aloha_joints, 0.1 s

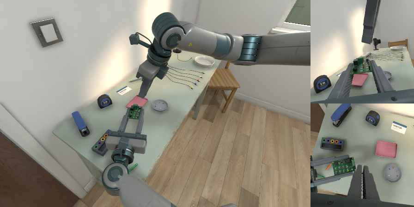R joints 63 25 -60 94 -130 97 51, 720 -126 1020, 33 2 -94, 8 -100 0, 4. L joints 24 -10 3 70 78 -63 94, 725 -79 953, 43 -90 0, -90 -43 0, 44. Torso joints 823. Camera 453 230 1390, 37 -62 -69, -85 -53 3
[0.418, -0.174, 0.044, 1.226, 1.357, -1.106, 1.645, 0.34, 1.108, 0.428, -1.041, 1.633, -2.267, 1.688, 0.884, 0.03, 0.823]

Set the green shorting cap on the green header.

[0.417, -0.175, 0.044, 1.225, 1.358, -1.106, 1.643, 0.27, 1.141, 0.375, -1.070, 1.654, -2.208, 1.626, 0.679, 0.00, 0.823]
